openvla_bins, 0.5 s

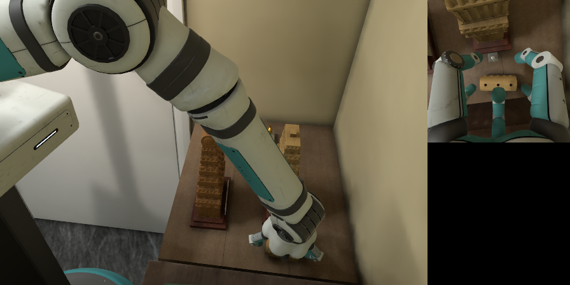R 162 221 808, 11 41 91, 36 83 -42, 74, tips 0 -58 147, 55 -17 146, 33 46 147, 12 -17 93, -55 -18 147. Base. Camera 753, 0 -74 -67

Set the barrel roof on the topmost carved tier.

128 132 135 128 128 127 120 128 128 128 128 128 128 128 128 128 128 128 128 128 128 128 128 128 128
